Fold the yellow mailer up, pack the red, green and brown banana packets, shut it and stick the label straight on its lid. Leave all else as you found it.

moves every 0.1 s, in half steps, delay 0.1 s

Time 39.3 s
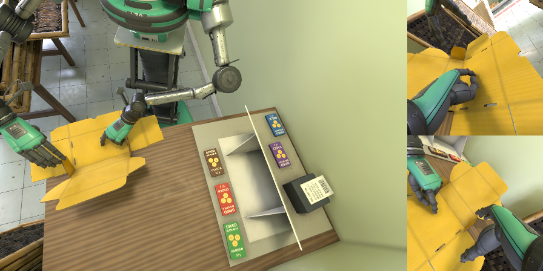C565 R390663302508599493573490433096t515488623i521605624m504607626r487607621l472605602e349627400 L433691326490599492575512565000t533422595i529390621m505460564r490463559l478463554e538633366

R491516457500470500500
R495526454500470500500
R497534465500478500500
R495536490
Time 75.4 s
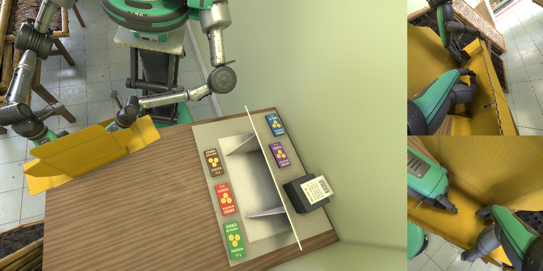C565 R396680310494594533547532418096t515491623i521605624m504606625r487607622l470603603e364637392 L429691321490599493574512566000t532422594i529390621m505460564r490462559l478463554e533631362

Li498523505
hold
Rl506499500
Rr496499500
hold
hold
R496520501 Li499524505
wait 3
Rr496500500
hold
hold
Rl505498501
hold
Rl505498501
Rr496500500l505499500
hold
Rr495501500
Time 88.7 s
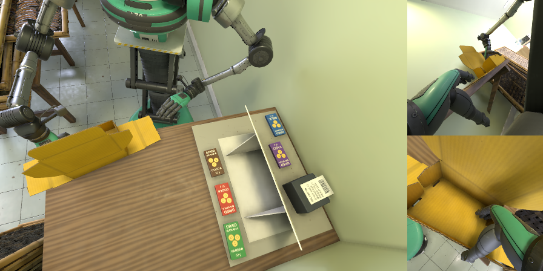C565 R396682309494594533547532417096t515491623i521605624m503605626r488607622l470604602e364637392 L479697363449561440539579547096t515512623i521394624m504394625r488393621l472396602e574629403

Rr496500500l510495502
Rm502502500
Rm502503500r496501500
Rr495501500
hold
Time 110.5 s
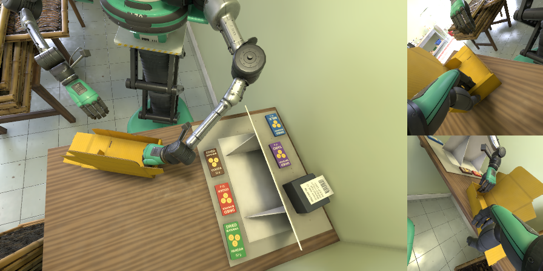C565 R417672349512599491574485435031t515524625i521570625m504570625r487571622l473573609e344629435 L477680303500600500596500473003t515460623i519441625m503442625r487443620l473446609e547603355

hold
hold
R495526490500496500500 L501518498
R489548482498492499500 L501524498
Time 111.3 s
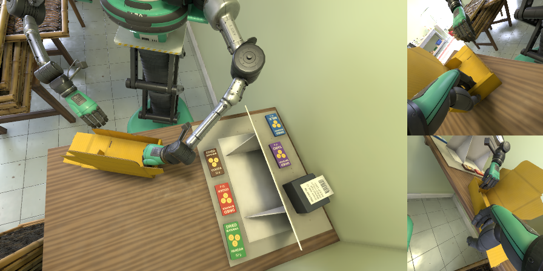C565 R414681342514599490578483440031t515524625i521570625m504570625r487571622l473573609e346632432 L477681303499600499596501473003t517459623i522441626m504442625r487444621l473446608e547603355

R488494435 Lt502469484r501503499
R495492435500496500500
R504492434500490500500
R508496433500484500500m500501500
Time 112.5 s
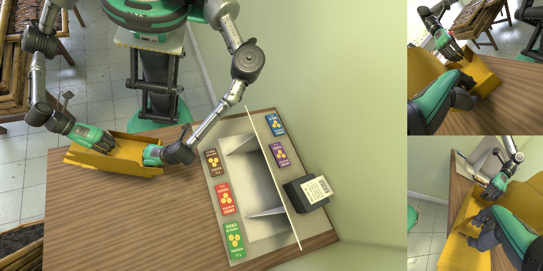C565 R426680316516599497596483479031t515524625i521569625m504570625r487570622l473573609e364641397 L477681303499600499596501474003t518459623i523441625m504443625r488444621l473446608e547603355

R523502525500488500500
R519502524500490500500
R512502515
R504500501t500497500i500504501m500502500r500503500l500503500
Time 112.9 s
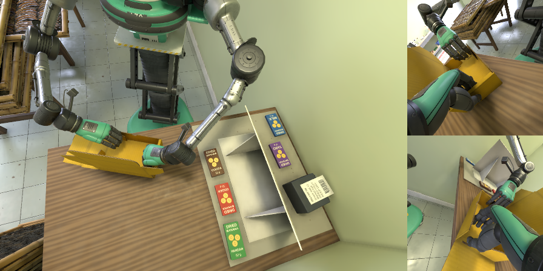C565 R431680321517599498598483488031t515524625i521570625m504570625r487570622l473573609e365642397 L477681303499600499596501474003t518460623i523441625m504442625r488444621l473445608e547603355

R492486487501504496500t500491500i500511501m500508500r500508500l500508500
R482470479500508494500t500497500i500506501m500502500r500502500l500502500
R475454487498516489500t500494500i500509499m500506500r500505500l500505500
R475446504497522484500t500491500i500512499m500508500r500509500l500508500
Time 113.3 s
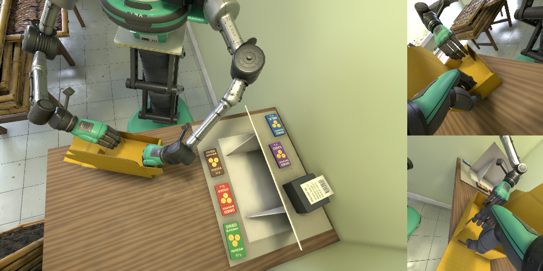C565 R429676319520598497597480484043t515518625i521577626m504575625r487575622l473577609e365641397 L477681303499600500596501473003t518460623i523441625m504442625r488444621l473445608e547603355

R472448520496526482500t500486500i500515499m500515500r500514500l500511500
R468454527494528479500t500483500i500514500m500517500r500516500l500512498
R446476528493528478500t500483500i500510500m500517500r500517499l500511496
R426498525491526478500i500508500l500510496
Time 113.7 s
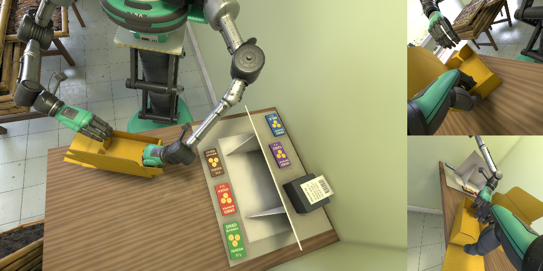C565 R423665324532594488588466468075t515503625i521594625m504592625r487591622l473590609e357641408 L477681303499600499596501473003t518460623i523441625m504442625r488444621l473445608e547603355

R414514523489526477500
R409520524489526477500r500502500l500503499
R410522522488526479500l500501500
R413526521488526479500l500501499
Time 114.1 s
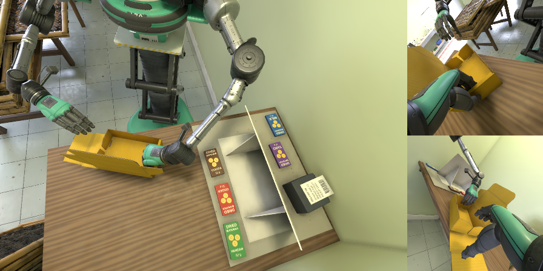C565 R405667329543586472574449456091t515494625i521600625m504600625r487601621l473599605e352640429 L477681303499600499596501473003t518460623i523441625m504442625r488444621l473445608e547603355

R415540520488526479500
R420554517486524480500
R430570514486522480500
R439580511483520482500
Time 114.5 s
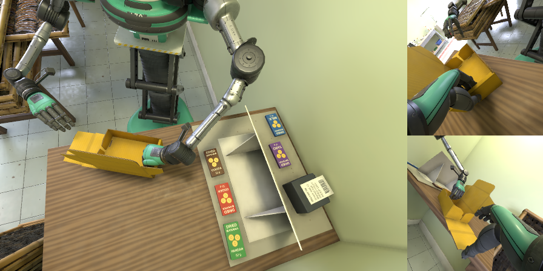C565 R388675333549575456556434450091t515494625i521600625m504600625r487601622l473597606e359645444 L477681303499600499596501473003t518460623i523441625m504442625r488444621l473445608e547603355

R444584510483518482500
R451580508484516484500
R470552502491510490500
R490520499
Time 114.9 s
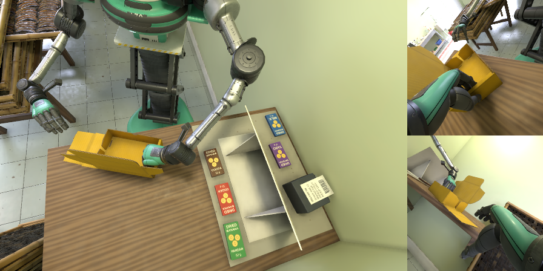C565 R377690335552562441541422453091t515494625i521600625m504600625r487601622l473597606e372653444 L477681303499600499596501473003t518460623i523441625m504442625r488444621l473445608e547603355

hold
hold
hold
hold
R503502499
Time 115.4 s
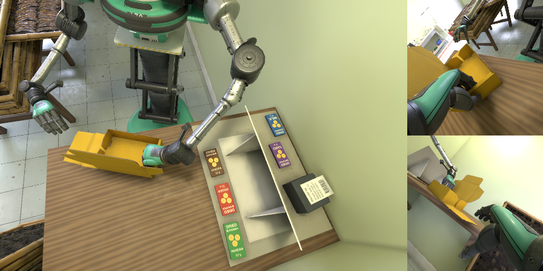C565 R376691335551562441540421453091t515494625i521600625m504600625r487601622l473597606e373654443 L477681303499600499596501473003t518460623i523441625m504442625r488444621l473445608e547603355

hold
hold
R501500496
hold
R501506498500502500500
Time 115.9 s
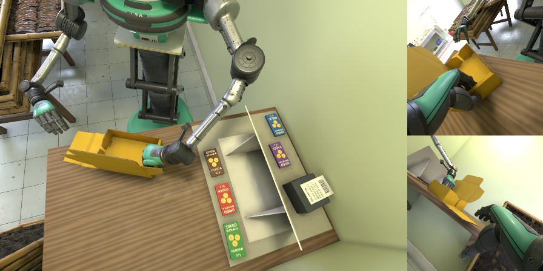C565 R377691335551562441540422453091t515494625i521600625m504600625r487601622l473597606e373654443 L477681303499600499596501473003t518460623i523441625m504442625r488444621l473445608e547603355

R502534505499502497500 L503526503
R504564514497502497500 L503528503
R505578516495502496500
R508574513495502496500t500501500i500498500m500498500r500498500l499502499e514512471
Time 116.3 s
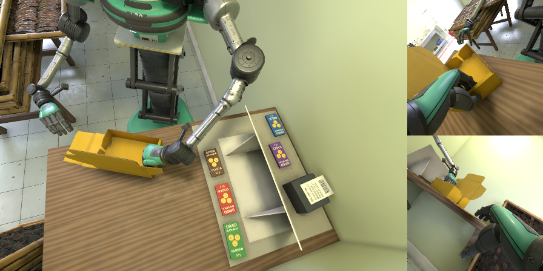C565 R377700337551560439538420454091t515494625i521600625m504600625r487601622l473597606e376656441 L477681303499600499596501473003t518460623i523441625m504442625r488444621l473445608e546604355

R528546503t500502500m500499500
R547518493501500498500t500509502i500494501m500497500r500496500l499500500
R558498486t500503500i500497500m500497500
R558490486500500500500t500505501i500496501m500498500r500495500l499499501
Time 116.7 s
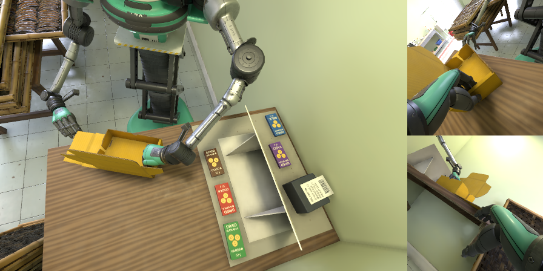C565 R384708338553557437536418455083t515498626i521596626m504598625r487598621l473596607e380658438 L477681303499600499596501473003t518460623i523441625m504442625r488444621l473445608e547604355

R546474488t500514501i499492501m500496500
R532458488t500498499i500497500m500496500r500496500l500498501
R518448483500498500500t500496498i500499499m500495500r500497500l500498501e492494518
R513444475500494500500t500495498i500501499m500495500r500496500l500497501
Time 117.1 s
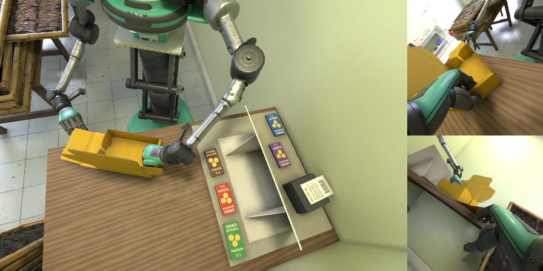C565 R393701335552557437537418456072t515504626i521590626m504593625r487593621l472594607e384659442 L477681303499600499596501473003t518460623i523441625m504443625r488444621l473445608e546604355

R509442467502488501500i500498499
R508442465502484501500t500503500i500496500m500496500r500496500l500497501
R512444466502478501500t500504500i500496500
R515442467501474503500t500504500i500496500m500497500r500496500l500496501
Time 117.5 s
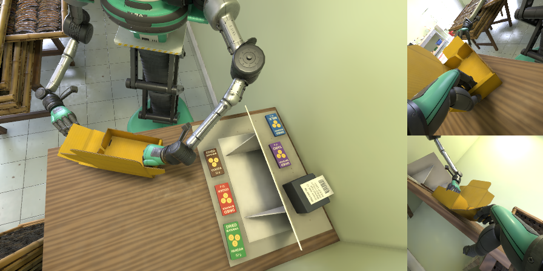C565 R396689330558558443541419459070t515502625i521588625m504587625r487589621l472591609e379657441 L477681303499600499596501474003t518460623i523441625m504443624r488444621l473446608e547604355

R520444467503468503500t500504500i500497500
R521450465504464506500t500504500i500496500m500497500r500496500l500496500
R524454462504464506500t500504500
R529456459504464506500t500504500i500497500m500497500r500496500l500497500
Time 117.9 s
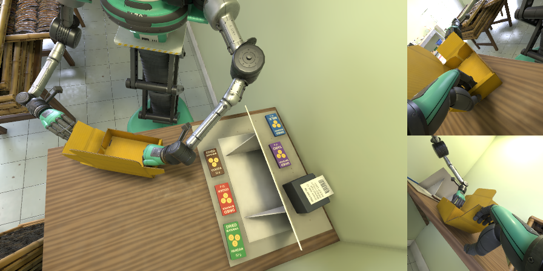C565 R399679324567561457551420467062t515506625i521584625m504584625r487585621l473587609e371654429 L477681303499600499596501474003t518460623i523441625m504443624r488444621l473446608e547604355

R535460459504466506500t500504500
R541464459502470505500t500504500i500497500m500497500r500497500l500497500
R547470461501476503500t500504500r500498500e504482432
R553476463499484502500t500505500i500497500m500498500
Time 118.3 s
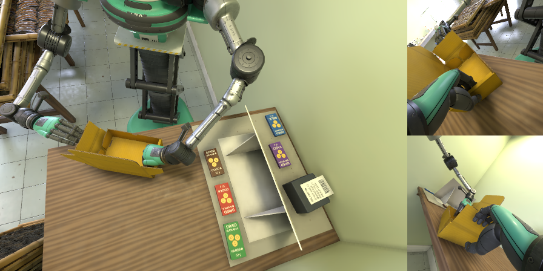C565 R408669316573564477561423480052t515512625i521579625m504580625r488581621l473583609e368650411 L477681303499600499596501473003t518460623i523441625m504443624r488444621l473445608e546604355

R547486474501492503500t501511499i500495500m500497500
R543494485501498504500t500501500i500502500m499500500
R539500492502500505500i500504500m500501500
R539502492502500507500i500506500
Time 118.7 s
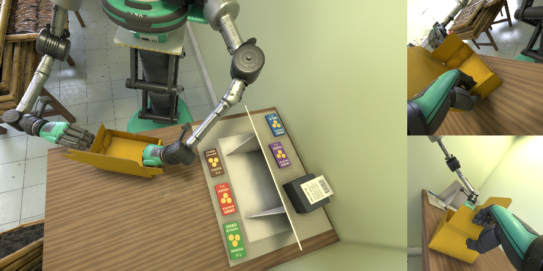C565 R418666312573566482564425484043t515518624i521575625m504578625r488580621l473582609e370649403 L477681303499600499596501473003t518460623i523441625m504443624r488444621l473445608e547604355

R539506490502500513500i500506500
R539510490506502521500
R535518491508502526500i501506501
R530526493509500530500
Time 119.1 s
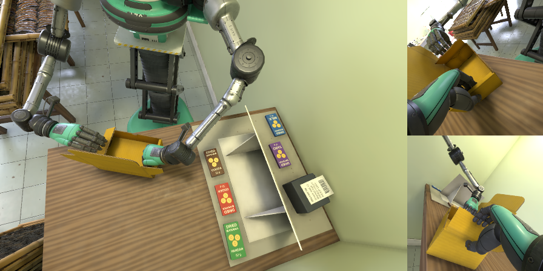C565 R425668311564575484572434481049t515515625i521579625m504579625r488580621l473582609e371649402 L477681303499600499596501473003t518460623i523441625m504443624r488444621l473445608e547604355

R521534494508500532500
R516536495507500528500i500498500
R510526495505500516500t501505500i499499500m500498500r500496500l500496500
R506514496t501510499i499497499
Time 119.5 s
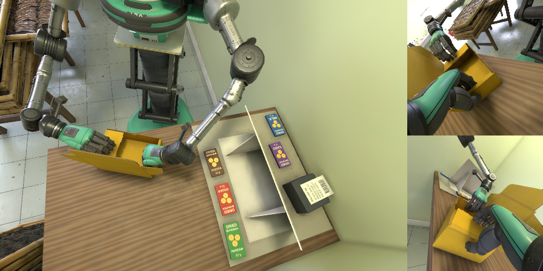C565 R428674311548587488584451478055t514511625i522582626m504580625r488580621l473582609e370646400 L477681303499600499596501473003t518460623i523441625m504443624r488444621l473445608e546604355

R503508497
hold
Rm500497499
R503514497504498508500
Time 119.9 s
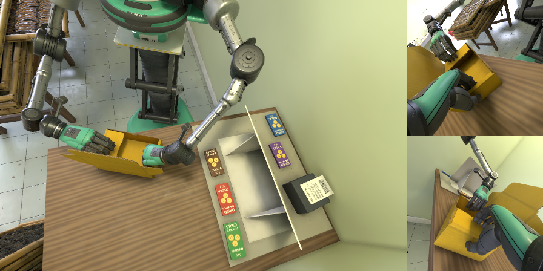C565 R428674311546588488585452478051t514513624i521580625m504581626r488576622l473578609e369646399 L477681303499600499596500473003t518460623i523441625m504443624r488444621l473445608e546604355

R501524496506496519500
R500530494507494528500
R500528494508492532500t501505500
R500522494509492535500t500505500i500498500m500496500r500498500l500498500
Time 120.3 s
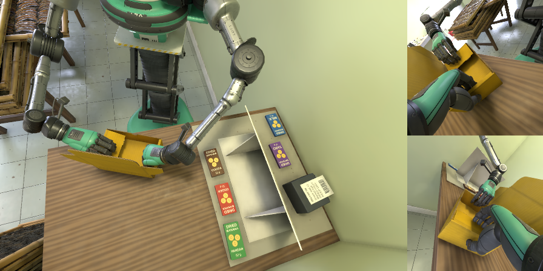C565 R427678310533594493592467479046t515518624i521580625m504579625r488576622l473578609e369644396 L477681303499600499596501473003t518460623i523441625m504443624r488444621l473445608e546604355

R498518495509494537500t500505500i500497500r500497500
R493516496507494536500
R486514497505492534500r500499500
R486508497505494527500t500503499i500497500m500496500r500499500l500497500
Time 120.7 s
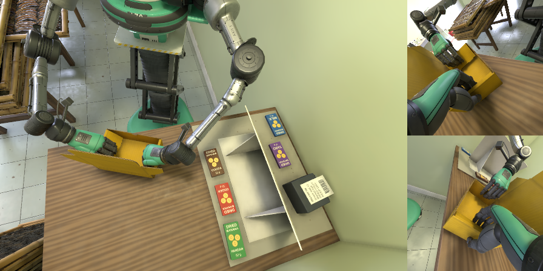C565 R426681310508600499598492483039t515523624i521577625m504576625r488574621l473576609e369640390 L477681303499600499596501473003t518460623i523441625m504443624r488444621l473445608e547604355

R491496497504498518500
Rt500503500m500496500l500497500
Ri500497500m500496500
R497500497500500500500t500502500m500495500l499498500
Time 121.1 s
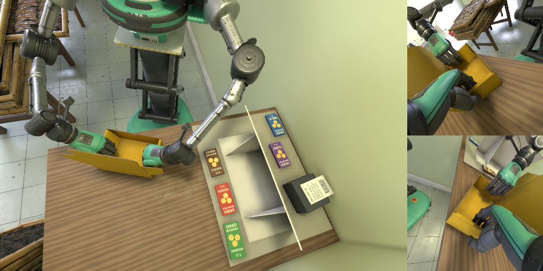C565 R424681311496600501599504485035t515526623i521576625m504576625r488574622l473573609e370637386 L477681303499600499596501473003t518460623i523441625m504443624r488444621l473445608e547604355

Rt500502500i500497500
R499502497t500502500i500496500m500495499l500498500 L499502497500500500500
Rt500502500m500494499r500499500l500498500
Rt500502500i500496500l500498500 L499504497
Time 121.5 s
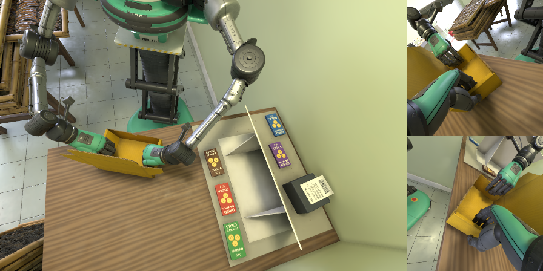C565 R424681311496600501599504485030t515528623i521573625m504573626r488573622l472571609e370637386 L476680303499600499596501473003t518460623i523441626m504442625r488444621l473445609e547604355

Rt500502499m500495499l500498500
Rt500502499i500497499m500495499r500499500l500498500
Rt500502500l500498500
R498500499
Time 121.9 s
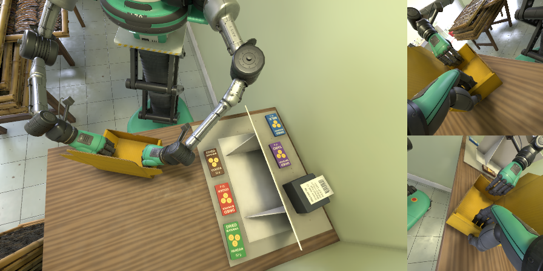C565 R424681310496600501599504485026t516531623i521572625m504572626r488572622l472569609e369637386 L476680302499600499596501473003t518459623i523441626m504442625r488444621l473445609e547604355

R496498501r500499500
R496496501i500498500l500499500
Rt500501500i500497500m500495499
R497498501499500497500l500499500
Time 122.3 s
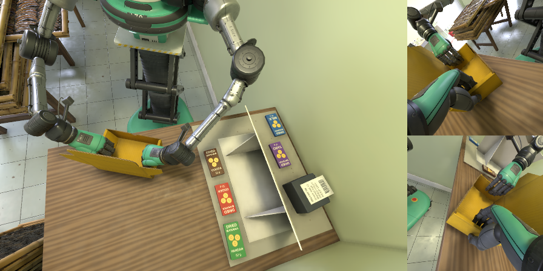C565 R424681311496600501599504485025t516531623i521571625m504571626r488571621l472568609e369637387 L476680302499600499596501473003t518459623i523441626m504442625r488444621l473445609e547604355

R496498501498500495500r500499500l500499500
R496500501498500493500t500501500i500497500m500495499l500499500
R496498501500500494500i500497500m500495499l500499500
R496498499500500494500t500502500i500496500m500495499r500499500l500499500
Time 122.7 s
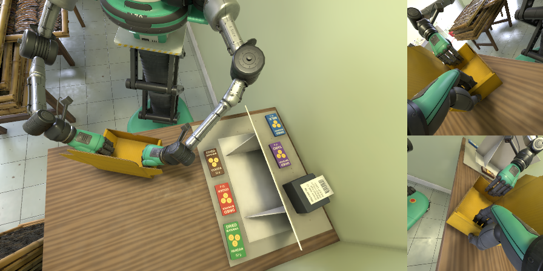C565 R423681311499600500599501485022t516533623i521570625m504570626r488571621l473567609e369638387 L476680302499600499596501473003t518459623i523441626m504442625r488444621l473445609e547604355

R496498499498500493500t500503499i500495499m500494499l500499500
R496498499498500493500t500505499i500495499m500494499r500499500l500498500
R494498500498502493500t500506498i500494498m500494498r500499500
R494498500498502493500t500506498i500494499m500493498r500499500
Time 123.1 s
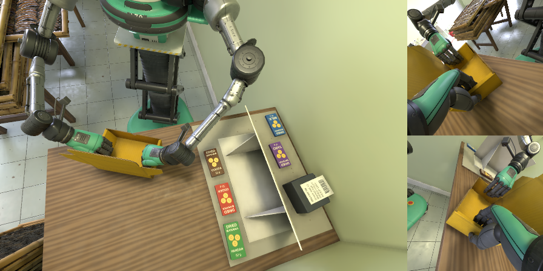C565 R423681311504600500599496485018t516535623i521569625m504568626r488570621l473565609e368638388 L476680302499600499596501473003t518459623i523441626m504442625r488444621l473445609e547604355

R496498501498500493500t500506498i500493499r500499500l500499500
R496498499500500494500t501507498m501492498r500499500
R496498499500500494500t501508498i500492498r500498500
R496498499500500494500t501510497i500491497m501491497l500499500
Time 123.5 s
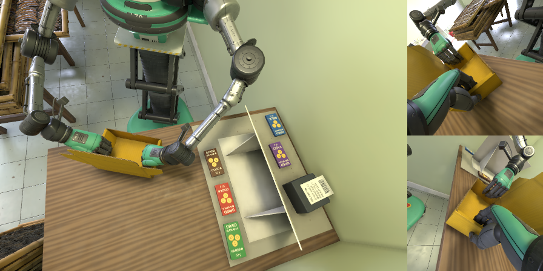C565 R423681311508600499599492485016t516536622i521568625m504568626r488568621l473564609e368639390 L476680302499600499596501473003t518459623i523441626m504442625r488443621l473445609e547604355

Rt501511497i500490498r500498500
Rt501512496i500489497m500490496
Rt501513495r500498499l500498500
Rt501514494i499488496m500489496r500497499
Rt501515494i499487496
Rt501516494m500489496r500498500l500498499
Rt502518493m500489496 Lm501510495
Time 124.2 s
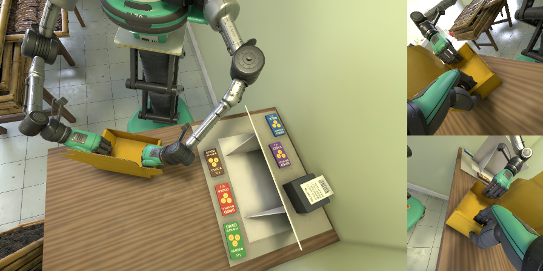C565 R423681311510599499598490486015t516537622i521567625m504567626r488567621l472563609e368639390 L476680302499600499596501473003t518459623i523441626m504442625r488443621l473445609e547604355

hold
Rt502520492i499486496m501488496r500497499
hold
Rt502521491i500484495m501487495
Rt502523490l501499500
hold
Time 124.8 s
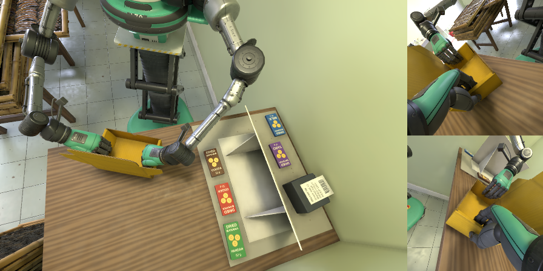C565 R423681311510599499598490486015t516537623i521567625m504567626r487566621l472563609e368639390 L476680302499600499596501473003t518459623i523441626m504442625r488443621l473445609e546604355

Rt503525489i499483495m500486495
Rt503526488i499482494r500497499
hold
hold
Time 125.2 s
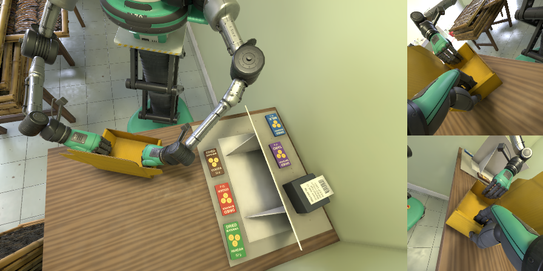C565 R423681311510599499598490486014t516537623i521566625m503567626r487566621l473563609e368639390 L476680302499600499596501473003t518459623i523441626m504442625r488443621l473445609e546604355

R496498499498502493500
R496498499496502488500t503527487i499481494m501485494l500499500
R496498499497502490500
hold
